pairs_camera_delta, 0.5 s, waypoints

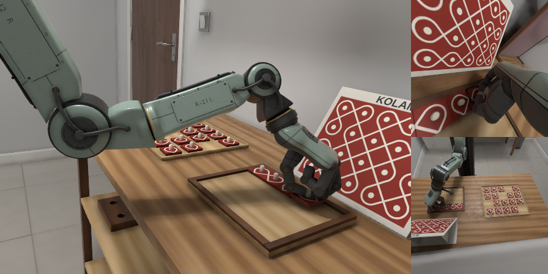R 215 128 670, -5 96 28, 92 16 -36, 0, tips 22 42 128, 25 68 130, 8 54 76, -13 51 67. Base. Camera 340, 7 -95 -31

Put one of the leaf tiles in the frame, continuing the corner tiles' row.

position x=+1 y=+6 z=+6 rotation rx=+0.0 ry=+0.0 rz=-0.1 thumb thumb_x=+1 thumb_y=+4 thumb_z=-2 index index_x=+1 index_y=-4 index_z=-2 middle middle_x=+0 middle_y=+0 middle_z=+0 ring ring_x=+0 ring_y=-1 ring_z=+1
